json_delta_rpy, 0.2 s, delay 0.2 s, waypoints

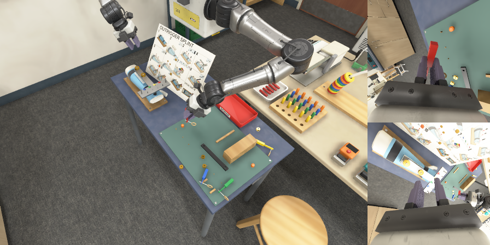R 401 -18 291, -31 25 -92, -70 60 40, 26. L 415 407 157, 46 -36 -81, -61 53 -59, 12. Base. Camera 817 871 927, -38 -46 -80, -77 64 -1

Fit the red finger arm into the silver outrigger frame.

{"right": {"position": {"x": 7.4, "y": 97.0, "z": -13.5}, "rotation": {"roll": 4.7, "pitch": 4.7, "yaw": -11.4}}, "left": {"position": {"x": 5.8, "y": -95.9, "z": 22.1}, "rotation": {"roll": -6.9, "pitch": -7.2, "yaw": -9.8}, "grip": 0.00}, "base": {"forward": -0.5, "left": 0.1, "turn_left": 0.0}}
